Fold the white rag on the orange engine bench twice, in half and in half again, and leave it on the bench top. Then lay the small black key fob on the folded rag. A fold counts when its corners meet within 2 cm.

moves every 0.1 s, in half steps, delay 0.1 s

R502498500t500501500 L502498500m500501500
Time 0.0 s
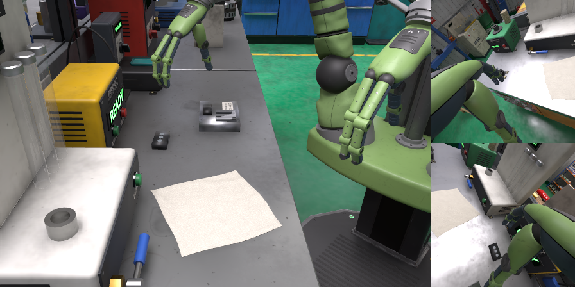C531 R484578463500600500430500428118t515472641i523610644m506610644e565508551 L557566373500600500570500572118t515527641i523390644m506390644e669509413

R505500497t500506502i500494500m500494500 L500502502500502500500t500495502i500506500m500506500
R510502492t500511502i500488500m500488500 L496506507500504500500t500489502i500512500m500512500
R518506485500502500500t500511504i500488500m500488500 L489512512502508500500t500489502i500512500m500512500
R523508478500504500500t500512501i500488500m500488500 L484518517502512500500t500491503i500512500m500512500
R529512470498504498500t500510500i500488500m500488500 L479526522502516500500t500491501i500512500m500512500
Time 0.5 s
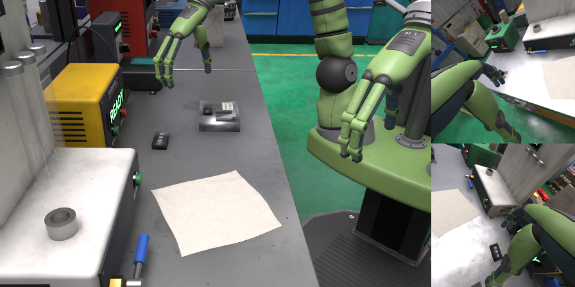C531 R485579462500600500430500428103t515482644i523599644m506600644e565508551 L556567374500600500571500571102t515518643i523400644m506400644e669509413

R535518463498506498500t500506498i500488500m500488500 L474532527502518500500t500491500i500512500m500512500
R541520456499506496500t500505499i500488500m500488500 L468538532504522501500t500495498i500512500m500512500
R546524451498508498500t500506501i500488500m500488500 L463542537504524499500t500498499i500512500m500512500
R550524450499508496500i500488500m500488500 L461546538504526499500t500499497i500512500m500512500
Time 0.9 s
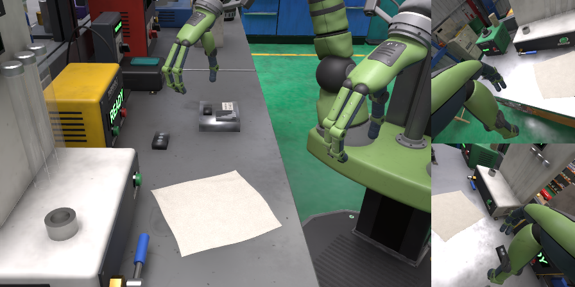C531 R491582455502600500428501431079t515489646i523583644m506584644e563508549 L551573378500600502578499562080t515512646i523417644m506417644e665510411

R552526448498508498500t500508499i500488500m500488500 L459546538504528499500t500494499i500512500m500512500
R550524448499508496500t500506500i500488500m500488500 L458546540504528501500t500491501i500512500m500512500
R553526446t500509501i500489500m500489500 L459546538504528501500t500489502i500511500m500511500
R551524446499508496500t500512502i500495500m500495500 L459546538504528501500t500489502i500505500m500505500
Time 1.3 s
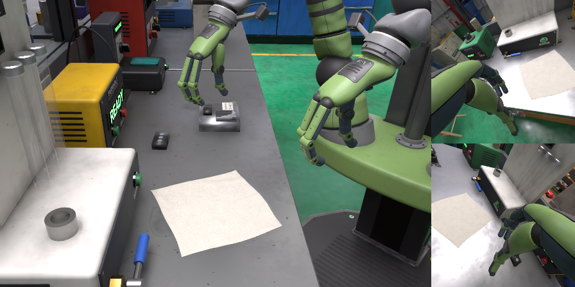C531 R499586446504600499425502434053t515499645i523568644m506568644e561508546 L544581384502600504587497549057t515504644i523432644m506432644e659512409

R551526446498508498500t500512501i500496500m500496500 L461546538504528501500t500488502i500504500m500504500
R551526446498508498500t500512501 L464546535504528501500t500488501
R550528448498508498500t500503500i500499500m500499500 L466546533504528501500t500489501
R548530449499508496500t500509501i499493498m500496499 L469544528504526501500t500489500
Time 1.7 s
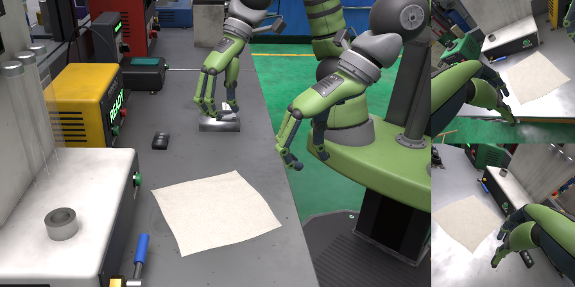C531 R506590439505600498422503437035t515512646i523563644m506563644e558508542 L538588390502600505593496537039t515491646i523437644m506437644e655514406

R545532453499508496500t499503500i500500499m500499500 L474540525504524499500t500493501i499506498m500503499
R538536459499508496500t500505500i500501500 L479538520504520499500t500499500i500499500m500499500
R534536467t500508500i500498499m500499499 L482538518t500497500i500501499m500500499
R526538475t500501500i500501501m500501500 L486540515t500499500i501497501m500498501
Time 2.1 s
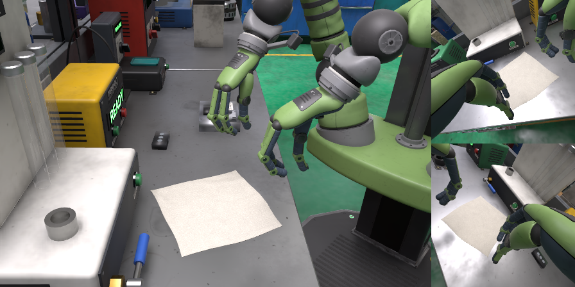C531 R513596431508600498420505441028t515518647i523561643m506561644e555509536 L534595394504600507597495523026t515482647i523441643m506439643e650517402

R523538480 L488542516
R516538485 L491542512500502502500
R510538490 L494542509i500499500
R508534493i500501500 L497536505
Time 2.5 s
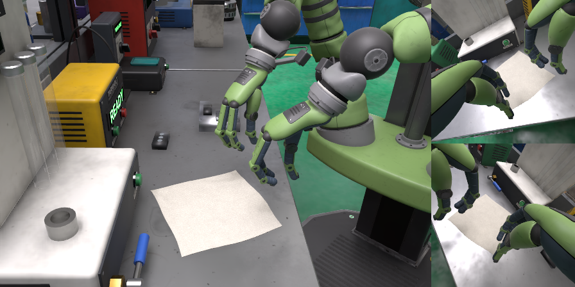C531 R517602427508600497419505442027t515520647i523562644m506562644e552510532 L531602396504600508598495520028t515480647i523438644m506437644e646519401

R507528497 L499528504
R504518499 L500516502
L502508500
hold
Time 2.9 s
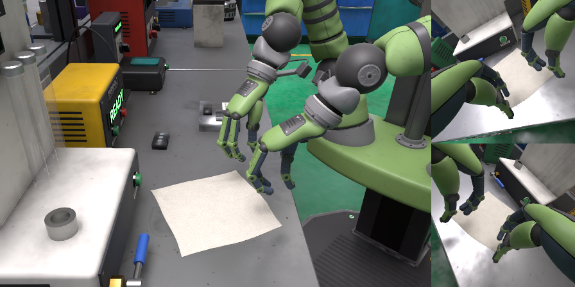C531 R518607426508600497419505442028t515519647i523562644m506562644e550511529 L530607397503600508598495520028t515480647i523438644m506437644e644520401

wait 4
R502496502 L504498501
hold
hold
hold
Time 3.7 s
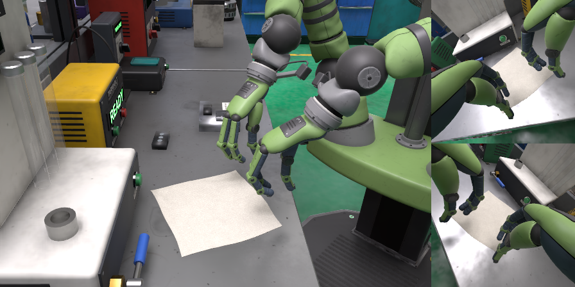C531 R517608426508600497419505442028t515519647i523562644m506562644e550511529 L531608397503600508598495520028t515480647i523438644m506437644e644520401

R502500500 L502500502
R500512500 L500510500
R498526498 L498524500
R497540497 L495540497
R497546495 L495546497
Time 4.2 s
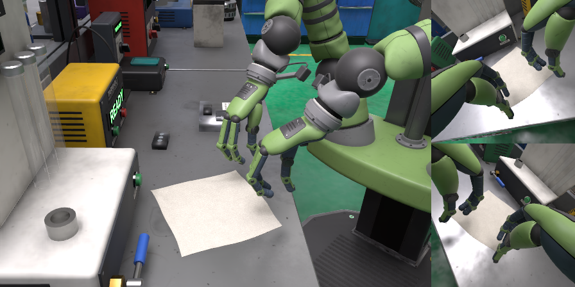C531 R517610426508600497419505442028t515519647i523562644m506562644e549511528 L530610397503600508598495520028t515480647i523438644m506437644e643521400

R497542497 L494544499
R498536498 L498536500
R500530500 L500530500
R502526500 L502526500
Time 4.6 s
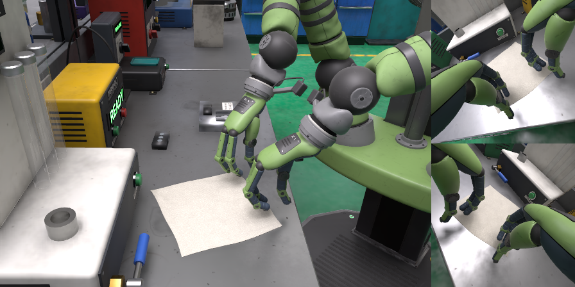C531 R516617425508600497419505442028t515519647i523562644m506562644e547513525 L529617396503600508598495520028t515480647i523438644m506437644e640522400

hold
R502508500 L502508500
hold
hold
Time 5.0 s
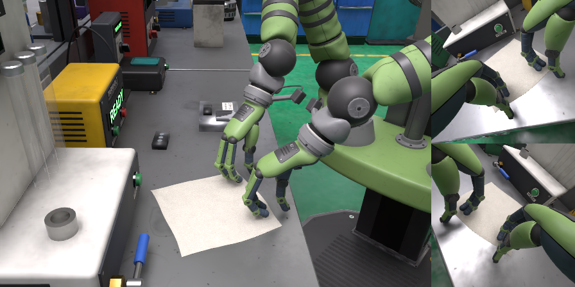C531 R516620425508600497419505442028t515519647i523562644m506562644e546513524 L529620396503600508598495520028t515480647i523438644m506437644e639523400

hold
R502500500
R502502500
hold
hold
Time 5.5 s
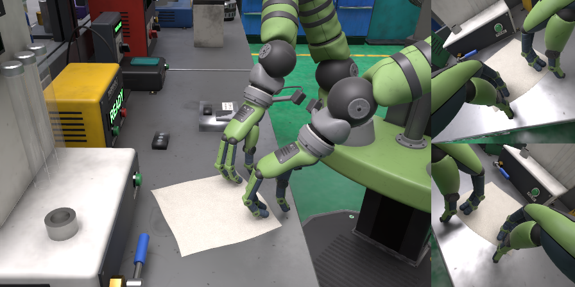C531 R517620425508600497419505442028t515519647i523562644m506562644e546513523 L529620396503600508598495520028t515480647i523438644m506437644e639523400

hold
R502500502 L502500502
R500502502
hold
L502500500
R502500500
hold
Rm500501501
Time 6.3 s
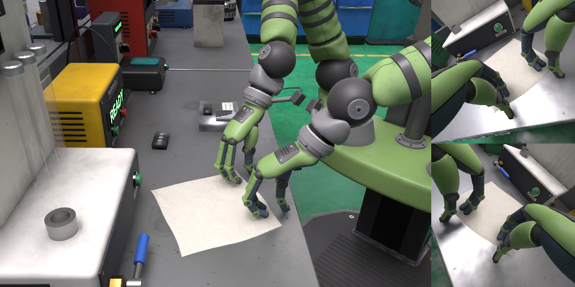C531 R516621425508600497419505442028t515519647i523562644m506562643e546513523 L529620396503600508598495520028t515480647i523438644m506437644e639523400

hold
hold
Rm500502501 L502500500
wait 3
R500500500t500502500i500497500m500499501 L500500500t499499499i500503500m500504499
R498502498t500505500i500495500m500496501 L496500499t499496499i500505500m500506499
R497502497m500496500 L494500499
R497502497t500505500i500495500m500495500 L494500501t500495500i500505500m500505500
